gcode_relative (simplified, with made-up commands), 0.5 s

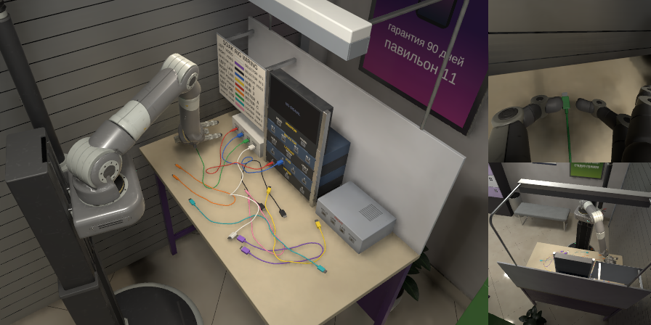R 460 555 35, 16 70 -69, 99 -10 13, 21, tips 0 -23 158, 30 123 159, 0 21 160, -30 122 159. Camera 146 -994 1338, 25 68 -69, 94 -35 0

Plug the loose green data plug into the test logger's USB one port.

G91 G1 X-1.6 Y-3.0 Z-14.0 A-0.5 B0.2 C1.3 S21.0
